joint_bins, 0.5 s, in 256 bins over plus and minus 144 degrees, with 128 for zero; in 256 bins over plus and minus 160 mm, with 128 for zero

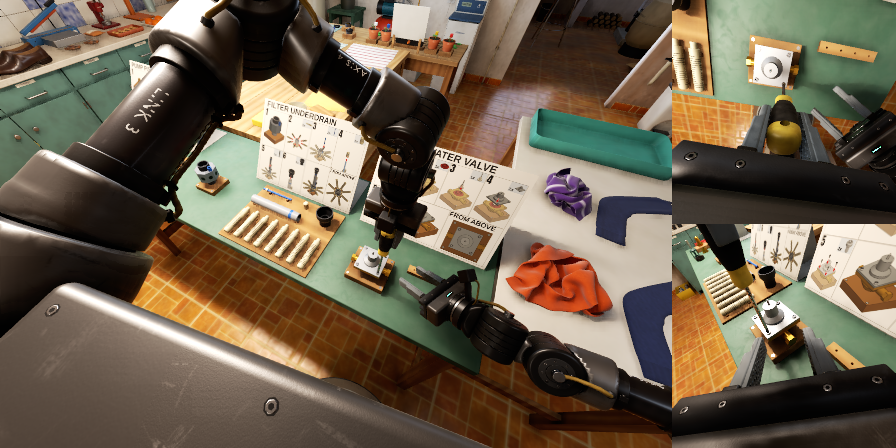R joints 43 45 -92 123 11 -31 -131, 448 -65 132, 55 72 -42, 79 -61 0, 46. L joints 111 0 -119 102 -57 15 -1, 470 20 232, 0 -1 -100, -22 -98 1, 33. Torso joints 817. Base. Camera 121 24 705, 58 20 -79, 32 -95 0

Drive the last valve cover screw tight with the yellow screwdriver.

128 128 128 128 128 128 128 108 132 125 122 128 136 131 76 1 128 128 128 128
